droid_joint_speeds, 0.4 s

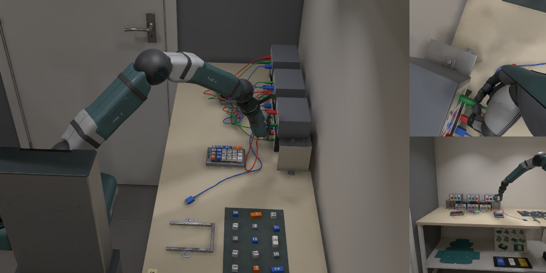R joints 54 46 80 28 147, 487 -572 134, 74 -46 -49, -55 1 -83, 0, tips 16 35 106, 19 55 108, 6 44 64. Torso joints 665. Base. Camera -987 -425 1184, 80 4 -60, 6 -100 0

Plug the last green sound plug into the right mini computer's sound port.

[0.00, 0.02, -0.03, 0.01, 0.01, 1.00, 0.000, 0.000, 0.000, 0.000, 0.000, 0.000, 0.000, 0.003, -0.001, 0.000, 0.000, 0.000, 0.000]
